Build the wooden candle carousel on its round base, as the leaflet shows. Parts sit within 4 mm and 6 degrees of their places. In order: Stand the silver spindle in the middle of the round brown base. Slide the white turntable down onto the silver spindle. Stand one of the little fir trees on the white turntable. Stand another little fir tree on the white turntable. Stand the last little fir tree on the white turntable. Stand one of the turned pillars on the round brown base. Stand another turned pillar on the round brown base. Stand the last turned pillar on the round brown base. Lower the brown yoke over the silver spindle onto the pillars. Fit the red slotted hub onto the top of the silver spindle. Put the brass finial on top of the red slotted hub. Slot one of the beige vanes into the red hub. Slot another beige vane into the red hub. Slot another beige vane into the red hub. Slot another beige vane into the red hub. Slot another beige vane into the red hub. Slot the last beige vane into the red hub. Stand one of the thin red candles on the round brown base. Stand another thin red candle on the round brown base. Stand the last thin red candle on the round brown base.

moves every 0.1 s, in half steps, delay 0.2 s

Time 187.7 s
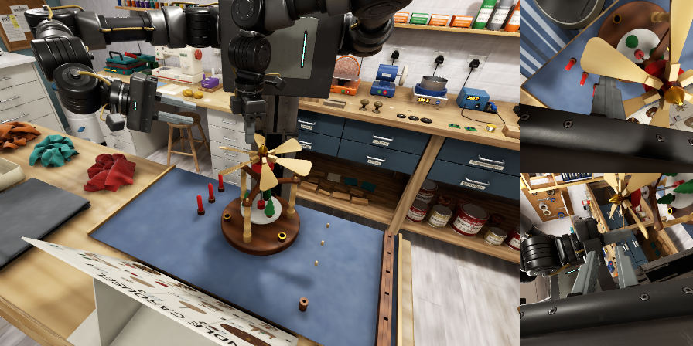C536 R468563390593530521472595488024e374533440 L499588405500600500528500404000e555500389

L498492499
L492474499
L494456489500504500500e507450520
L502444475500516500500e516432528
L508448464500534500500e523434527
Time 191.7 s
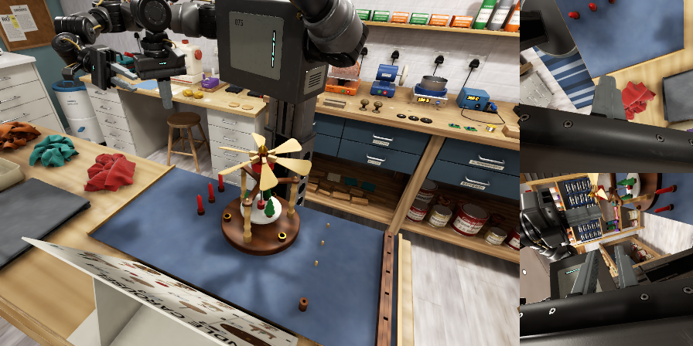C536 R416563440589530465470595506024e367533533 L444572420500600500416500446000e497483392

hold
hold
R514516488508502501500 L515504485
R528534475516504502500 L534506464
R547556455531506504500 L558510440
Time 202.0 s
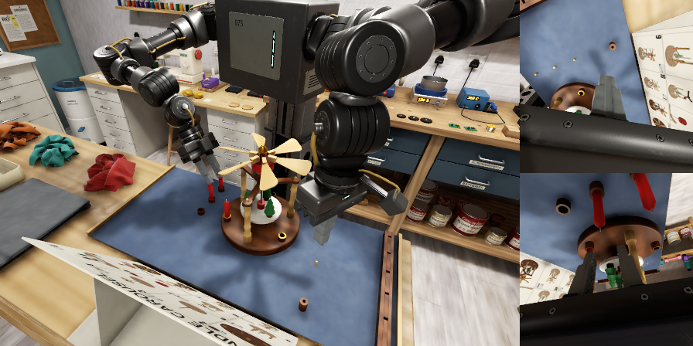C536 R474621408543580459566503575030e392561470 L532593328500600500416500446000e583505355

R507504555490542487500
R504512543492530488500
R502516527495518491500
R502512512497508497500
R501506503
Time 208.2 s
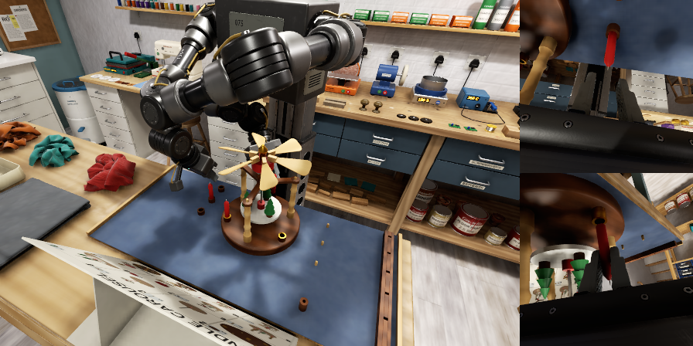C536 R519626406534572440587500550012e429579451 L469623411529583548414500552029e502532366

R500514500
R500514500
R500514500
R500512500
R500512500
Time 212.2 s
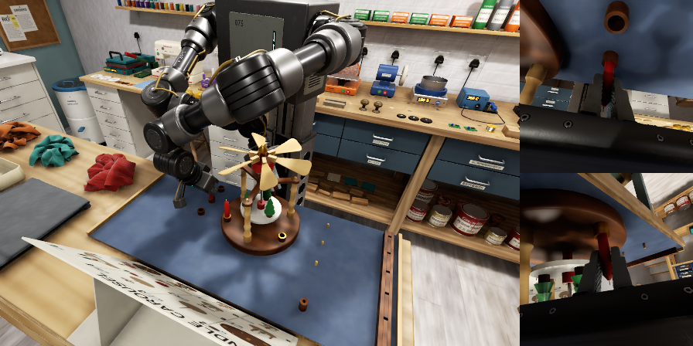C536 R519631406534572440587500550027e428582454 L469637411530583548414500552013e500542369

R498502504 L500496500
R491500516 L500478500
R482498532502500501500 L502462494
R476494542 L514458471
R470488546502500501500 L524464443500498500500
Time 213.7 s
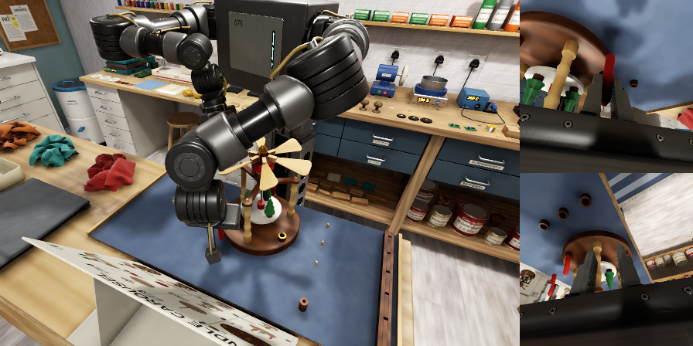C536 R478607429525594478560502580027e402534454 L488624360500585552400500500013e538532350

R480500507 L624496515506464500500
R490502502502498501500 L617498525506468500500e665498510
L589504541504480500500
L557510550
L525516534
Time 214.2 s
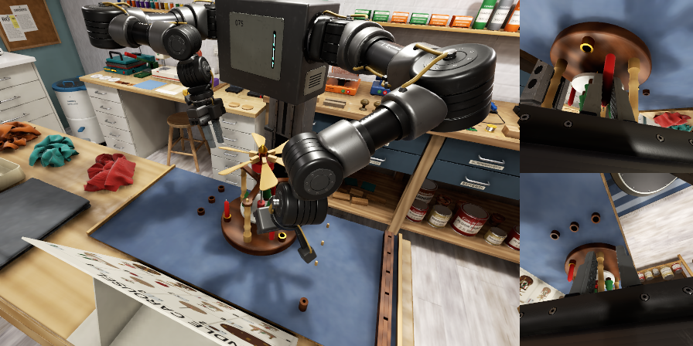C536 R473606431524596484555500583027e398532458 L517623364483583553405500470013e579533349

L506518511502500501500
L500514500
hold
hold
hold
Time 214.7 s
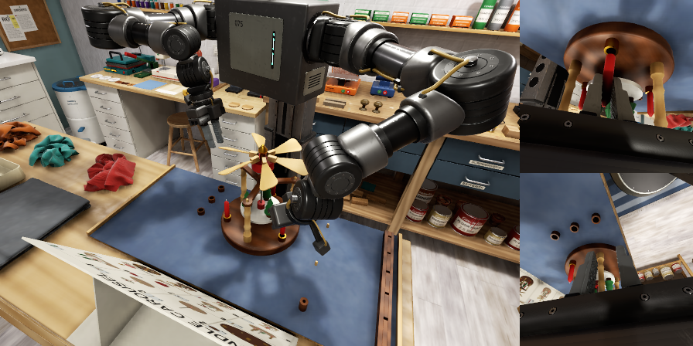C536 R472606430524596484555500583027e398531458 L521625369483582554405500470013e583535350

hold
hold
L498504499
L500508500
L502510501
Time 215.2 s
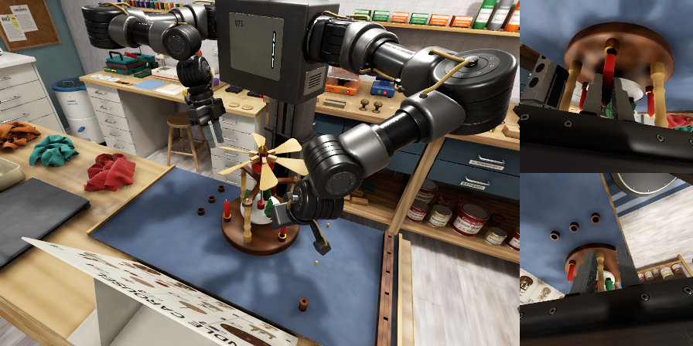C536 R473606431524596484555500583027e399531458 L521625369483582554405500470013e583535350

L499512502
R500502500 L499512502
L500512500
L500512500
L500512500
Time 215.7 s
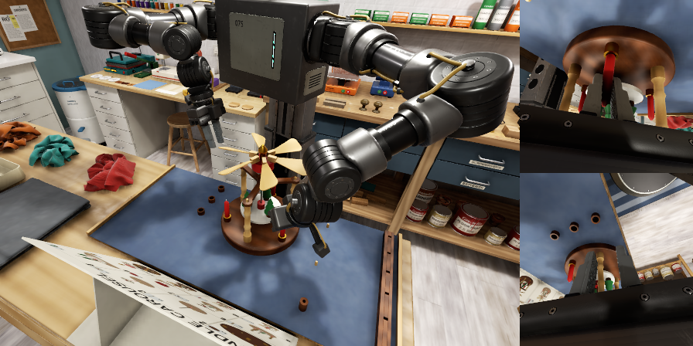C536 R473606431524596484555500583027e399531458 L521628369483582554405500470013e583537350

L500512500
L500512500
L500512500
L500512500
L499512502
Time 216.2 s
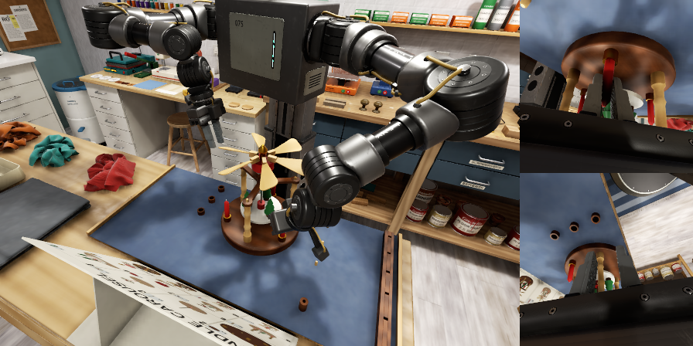C536 R473606431524596484555500583027e399531458 L521630369483582554405500470013e582538350

hold
hold
L500506500
hold
L500502500
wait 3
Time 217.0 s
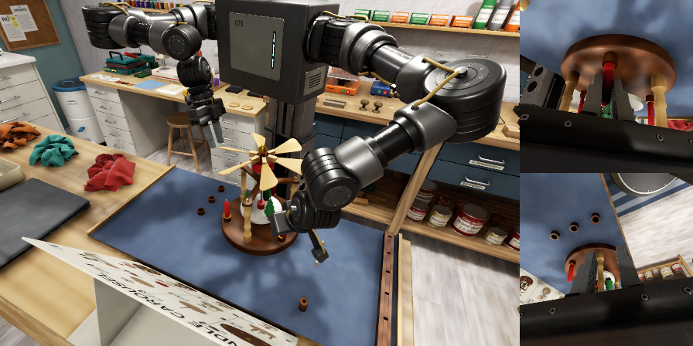C536 R473606431524596484555500583027e399531458 L521631369483582554405500470013e582539350

hold
L500502500500500500515
hold
hold
hold
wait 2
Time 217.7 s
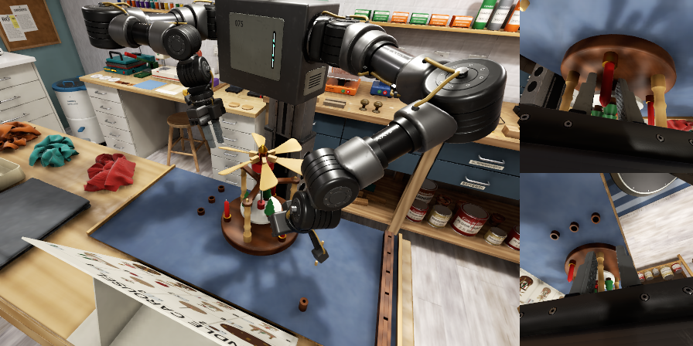C536 R473606431524596484555500583027e399531458 L521631369483582554405500470028e582539350

L501500492
L506498476
L512494462
L516492452
L520484448
L524464447
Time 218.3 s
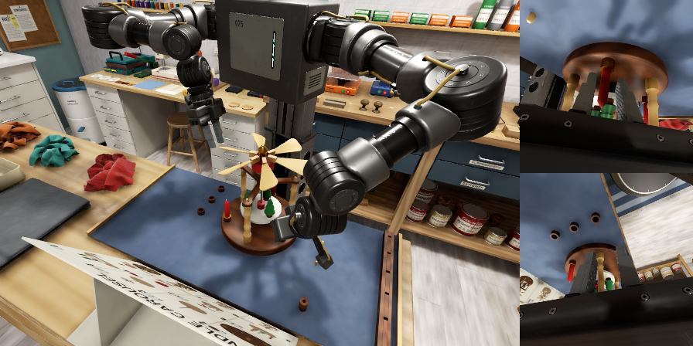C536 R473606431524596484555500583027e399531458 L523630362483582554405500470028e581537350

L529448445498500499500
L534440440
L532452444501500498523
L523476455
L513498473
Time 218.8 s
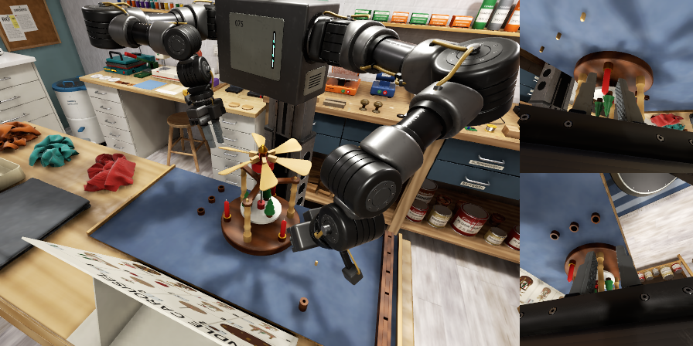C536 R473606431524596484555500583027e399531458 L531617347483583554405500469028e582530350

L505504487
hold
hold
hold
hold
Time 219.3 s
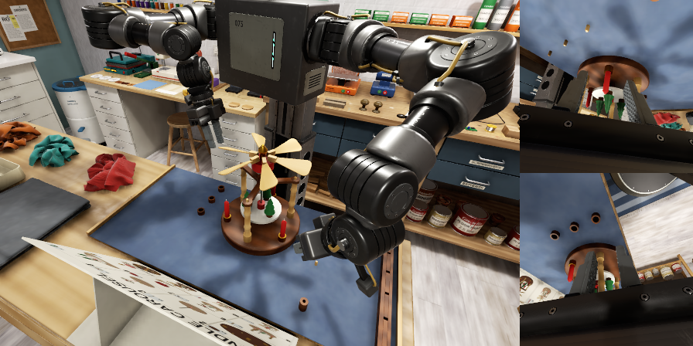C536 R473606431524596484555500583027e399531458 L533617343483582554405500469051e580529349

hold
hold
hold
hold
hold
hold
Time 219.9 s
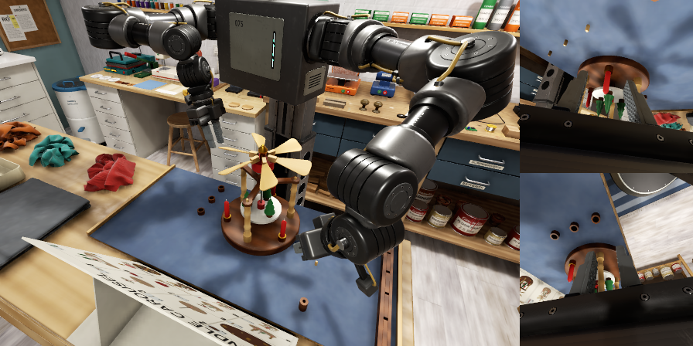C536 R473606431524596484555500583027e399531458 L532617343483582554405501469051e580529349

hold
hold
hold
hold
hold
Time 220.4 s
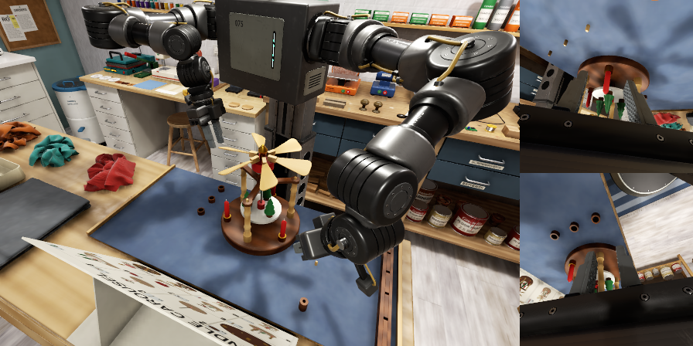C536 R473606431524596484555500583027e399531458 L532617343483582554405501469051e580529349

done
